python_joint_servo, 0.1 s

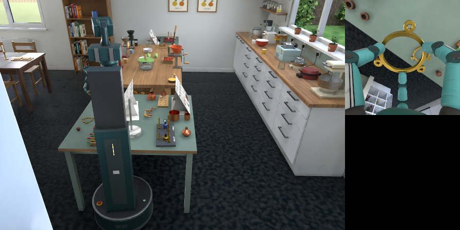R joints -29 54 43 -18 -61 -151, 641 279 241, 0 0 -100, -100 -7 0, 76, tips 0 -44 152, 42 24 152, -40 23 152. Torso joints 773. Base. Camera -1682 -275 1230, 87 -9 -48, -9 -100 1
arm.servo_j([-0.509, 0.940, 0.754, -0.317, -1.061, -2.639])
arm.gripper.move(0.076)
arm.move_thumb(0.000, -0.044, 0.152)
arm.move_index(0.042, 0.024, 0.152)
arm.move_middle(-0.040, 0.023, 0.152)
torso.move(0.773)
base.move(0.000, 0.000, 0.000)

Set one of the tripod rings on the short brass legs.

arm.servo_j([-0.510, 0.940, 0.746, -0.319, -1.053, -2.636])
arm.gripper.move(0.062)
arm.move_thumb(0.000, -0.015, 0.143)
arm.move_index(0.005, 0.003, 0.138)
arm.move_middle(-0.004, 0.002, 0.137)
torso.move(0.799)
base.move(0.000, 0.000, 0.001)
